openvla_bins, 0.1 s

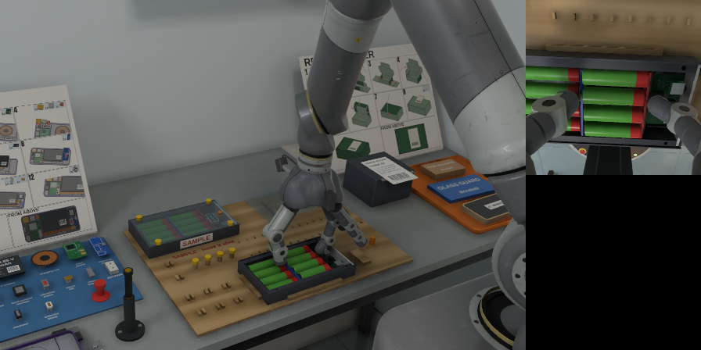R 73 139 1170, -9 88 46, 85 -17 49, 68, tips 0 -46 176, 30 119 162, 0 45 178, -30 118 163. Camera 720, 7 -88 -47

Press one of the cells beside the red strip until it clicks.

128 124 126 128 128 128 115 128 128 128 128 128 128 128 128 128 128 130 126
